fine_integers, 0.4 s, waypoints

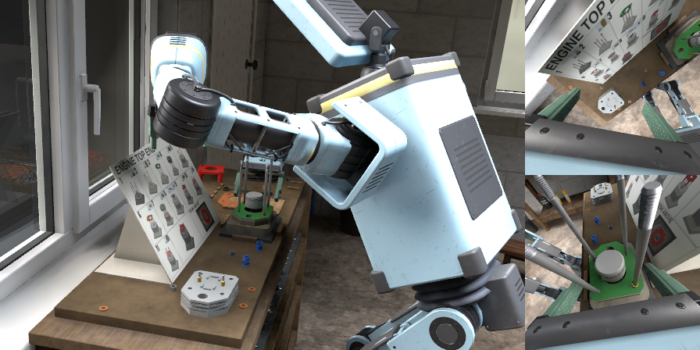R 476 -43 116, -32 70 -64, 91 42 0, 110. L 439 328 341, -1 0 -100, -51 -86 1, 110. Base. Camera -434 1259 665, 54 -79 -29, -81 -58 7
47618,-4307,11624,-12645,-19680,-5858,11000,43899,32796,34139,30266,-8280,-91,11000,0,0,0

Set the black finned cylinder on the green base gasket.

55470,-18379,12448,-15086,-18817,-6599,11000,43913,32810,34121,30268,-8279,-92,11000,6,-2,0
